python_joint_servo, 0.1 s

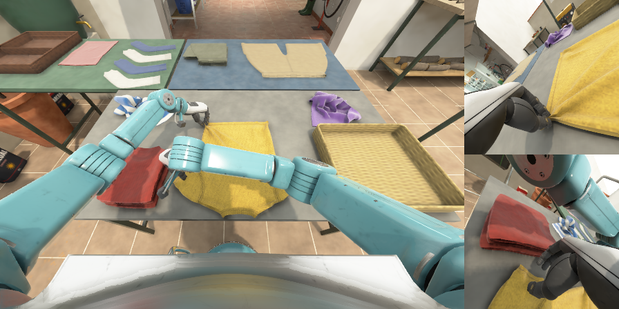R joints 58 -7 -77 93 25 -78 40, 386 182 864, 1 0 -100, 67 75 0, 37, tips 15 21 124, 21 72 125, 4 73 125. L joints 60 17 -42 54 66 -52 -36, 659 128 825, 9 -10 -99, -67 73 -14, 0, tips 15 -39 125, 21 -53 126, 5 -52 126. Torso joints 288. Base. Head 0 56. Camera 146 0 1331, 56 0 -83, 0 -100 0
right.servo_j([1.005, -0.118, -1.343, 1.623, 0.436, -1.355, 0.690])
right.gripper.move(0.037)
right.move_thumb(0.015, 0.021, 0.124)
right.move_index(0.021, 0.072, 0.125)
right.move_middle(0.004, 0.073, 0.125)
left.servo_j([1.038, 0.299, -0.731, 0.937, 1.147, -0.910, -0.624])
left.gripper.move(0.000)
left.move_thumb(0.015, -0.039, 0.125)
left.move_index(0.021, -0.053, 0.126)
left.move_middle(0.005, -0.052, 0.126)
torso.move(0.288)
base.move(0.000, 0.000, 0.000)
head.move(0.001, 0.979)

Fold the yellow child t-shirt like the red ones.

right.servo_j([1.030, -0.106, -1.391, 1.613, 0.451, -1.318, 0.732])
right.gripper.move(0.036)
left.servo_j([1.038, 0.299, -0.731, 0.938, 1.147, -0.910, -0.623])
left.move_thumb(0.021, -0.080, 0.103)
left.move_index(0.019, -0.026, 0.111)
left.move_middle(0.005, -0.038, 0.118)
head.move(0.003, 0.977)
